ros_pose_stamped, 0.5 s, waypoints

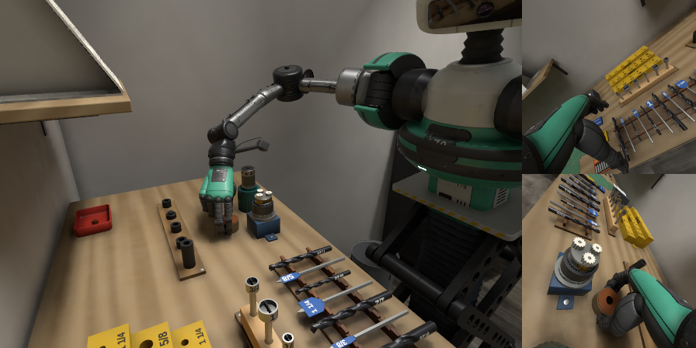R 512 -233 876, 0 0 -100, 50 87 0, 43, tips 15 16 124, 24 75 126, 6 74 125, -9 41 57, -21 40 52. L 392 325 1103, 0 0 -100, -100 0 0, 96, tips 15 12 123, 21 -106 124, 4 -106 125, -13 -107 122, -28 -104 102. Base. Camera 711 364 1247, -41 -84 -37, -89 45 -2
right_pose: {position: {x: 0.5122, y: -0.2331, z: 0.8762}, orientation: {x: -0.256, y: -0.967, z: -0.002, w: 0.001}}
right_gripper: {position: 0.0431}
right_thumb: {thumb_x: 0.0148, thumb_y: 0.0162, thumb_z: 0.1243}
right_index: {index_x: 0.0243, index_y: 0.0749, index_z: 0.1257}
right_middle: {middle_x: 0.0064, middle_y: 0.0735, middle_z: 0.1254}
right_ring: {ring_x: -0.0095, ring_y: 0.0412, ring_z: 0.0571}
right_little: {little_x: -0.0211, little_y: 0.0402, little_z: 0.0519}
left_pose: {position: {x: 0.3916, y: 0.3245, z: 1.1026}, orientation: {x: 0.707, y: -0.707, z: 0.000, w: 0.000}}
left_gripper: {position: 0.0960}
left_thumb: {thumb_x: 0.0150, thumb_y: 0.0120, thumb_z: 0.1231}
left_index: {index_x: 0.0211, index_y: -0.1057, index_z: 0.1242}
left_middle: {middle_x: 0.0040, middle_y: -0.1062, middle_z: 0.1253}
left_ring: {ring_x: -0.0126, ring_y: -0.1069, ring_z: 0.1215}
left_little: {little_x: -0.0282, little_y: -0.1044, little_z: 0.1022}
base: {forward: 0.0000, left: 0.0000, turn_left: 0.000}

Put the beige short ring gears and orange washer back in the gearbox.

right_pose: {position: {x: 0.5119, y: -0.2327, z: 0.9420}, orientation: {x: -0.256, y: -0.967, z: -0.002, w: 0.000}}
right_gripper: {position: 0.0279}
right_thumb: {thumb_x: 0.0167, thumb_y: 0.0385, thumb_z: 0.1205}
right_index: {index_x: 0.0231, index_y: 0.0638, index_z: 0.1236}
right_middle: {middle_x: 0.0054, middle_y: 0.0635, middle_z: 0.1224}
right_ring: {ring_x: -0.0100, ring_y: 0.0418, ring_z: 0.0565}
right_little: {little_x: -0.0212, little_y: 0.0413, little_z: 0.0514}
left_pose: {position: {x: 0.3915, y: 0.3245, z: 1.1027}, orientation: {x: 0.707, y: -0.707, z: 0.000, w: 0.000}}
base: {forward: 0.0001, left: 0.0000, turn_left: 0.000}
